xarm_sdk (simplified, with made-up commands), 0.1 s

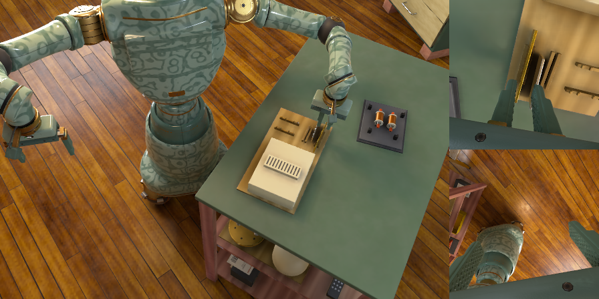R 522 -355 1150, 0 0 -100, 0 -100 0, 110. L 440 451 966, 0 0 -100, -59 -81 0, 21. Base. Camera 1148 -26 2014, -54 11 -84, 19 98 1
right.set_servo_cartesian([521.9, -355.1, 1150.0, 180.0, 0.0, 0.0])
right.set_gripper_position(850)
left.set_servo_cartesian([440.0, 450.7, 965.8, -180.0, -0.2, -36.3])
left.set_gripper_position(160)
base.move(0.0, 0.0, 0.0)

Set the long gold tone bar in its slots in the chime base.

right.set_servo_cartesian([521.9, -355.1, 1149.9, 180.0, 0.0, 0.0])
left.set_servo_cartesian([442.1, 449.7, 958.3, -179.9, -0.7, -36.8])
left.set_gripper_position(99)
base.move(0.0, -0.1, 0.0)
